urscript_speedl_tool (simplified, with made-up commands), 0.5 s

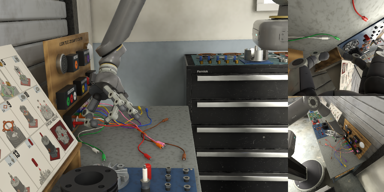R -142 321 938, -9 74 -66, 76 -38 -53, 38, tips 0 -32 158, 30 123 159, 0 30 160, -30 125 157. Base. Camera 411, -1 24 97, 100 3 0

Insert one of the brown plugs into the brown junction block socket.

speedl(in_tool([-0.037, -0.018, 0.043, -0.10, 0.07, -0.87]), a=5)
rq_move(192)
set_thumb([0.000, 0.000, 0.000])
set_index([0.000, 0.000, 0.000])
set_middle([0.000, 0.000, 0.000])
set_ring([0.000, 0.000, 0.000])
set_base([0.000, 0.000, 0.000])
